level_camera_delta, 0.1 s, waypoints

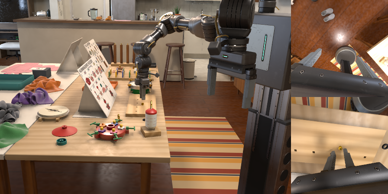R -9 528 1635, 0 100 0, 32 0 -95, 25. L 217 227 718, 0 100 0, -52 0 85, 110. Base. Camera 597, 0 31 95, 100 -2 0

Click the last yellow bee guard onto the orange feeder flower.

R500510501500499500500 L500500499 B500500500
